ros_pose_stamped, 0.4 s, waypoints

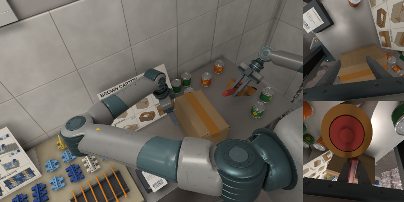R 596 -148 165, -12 69 -72, -95 -30 -12, 22. L 513 226 261, -2 -26 -97, 100 -8 0, 90. Base. Camera -62 427 1077, 64 -12 -76, -30 -95 -10
right_pose: {position: {x: 0.5959, y: -0.1481, z: 0.1649}, orientation: {x: -0.761, y: 0.528, z: 0.265, w: 0.266}}
right_gripper: {position: 0.0218}
left_pose: {position: {x: 0.5126, y: 0.2262, z: 0.2611}, orientation: {x: 0.730, y: 0.671, z: -0.098, w: 0.089}}
left_gripper: {position: 0.0904}
base: {forward: 0.0000, left: 0.0000, turn_left: 0.000}

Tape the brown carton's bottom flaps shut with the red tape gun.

right_pose: {position: {x: 0.6534, y: -0.1828, z: 0.0509}, orientation: {x: -0.830, y: 0.539, z: 0.116, w: 0.084}}
right_gripper: {position: 0.0000}
left_pose: {position: {x: 0.5125, y: 0.2267, z: 0.2612}, orientation: {x: 0.730, y: 0.671, z: -0.098, w: 0.089}}
base: {forward: 0.0000, left: -0.0001, turn_left: 0.000}
